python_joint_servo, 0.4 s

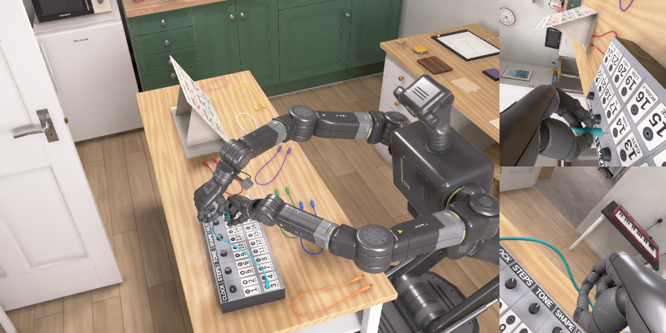R joints 114 13 -92 45 84 -66 25, 739 -96 185, 0 0 -100, 98 18 0, 0, tips 18 41 105, 20 49 106, 7 45 63, -10 43 56, -22 42 51. L joints 102 4 -93 59 105 -30 -57, 674 -150 109, 58 -20 -79, 9 98 -19, 2, tips 15 -38 124, 25 -57 126, 6 -52 125, -10 -43 56, -22 -42 51. Torso joints 175. Base. Camera 887 928 1213, -20 -75 -63, -95 31 -6
right.servo_j([1.988, 0.221, -1.603, 0.792, 1.459, -1.154, 0.432])
right.gripper.move(0.000)
right.move_thumb(0.018, 0.041, 0.105)
right.move_index(0.020, 0.049, 0.106)
right.move_middle(0.007, 0.045, 0.063)
right.move_ring(-0.010, 0.043, 0.056)
right.move_little(-0.022, 0.042, 0.051)
left.servo_j([1.786, 0.078, -1.626, 1.036, 1.830, -0.529, -0.989])
left.gripper.move(0.002)
left.move_thumb(0.015, -0.038, 0.124)
left.move_index(0.025, -0.057, 0.126)
left.move_middle(0.006, -0.052, 0.125)
left.move_ring(-0.010, -0.043, 0.056)
left.move_little(-0.022, -0.042, 0.051)
torso.move(0.175)
base.move(0.000, 0.000, 0.000)

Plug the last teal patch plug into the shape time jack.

right.servo_j([1.974, 0.226, -1.605, 0.807, 1.448, -1.141, 0.445])
right.move_thumb(0.021, 0.061, 0.091)
right.move_index(0.024, 0.032, 0.093)
right.move_ring(-0.011, 0.043, 0.056)
right.move_little(-0.021, 0.041, 0.051)
left.servo_j([1.749, 0.104, -1.600, 1.059, 1.836, -0.488, -1.009])
left.gripper.move(0.000)
left.move_thumb(0.017, -0.051, 0.120)
left.move_index(0.022, -0.048, 0.122)
left.move_middle(0.005, -0.049, 0.123)
left.move_ring(-0.011, -0.043, 0.055)
